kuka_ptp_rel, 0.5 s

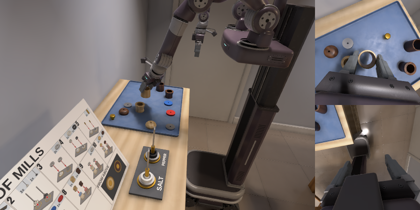R joints 7 10 46 126 -8 -2 1, 266 -212 1064, 0 0 -100, 0 -100 0, 94. L joints 8 45 57 61 102 22 35, 521 171 949, 40 -31 -86, -62 -78 0, 49. Torso joints 920. Base. Camera 347 1103 1431, 9 -85 -52, -98 -16 8

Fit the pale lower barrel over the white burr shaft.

R: PTP_REL {A1 0.02, A2 0.23, A3 -0.22, A4 0.01, A5 -0.12, A6 0.01, A7 0.10}
L: PTP_REL {A1 10.27, A2 -15.67, A3 -2.37, A4 15.77, A5 -4.05, A6 -1.16, A7 6.56}
L: GRIP(38.9)
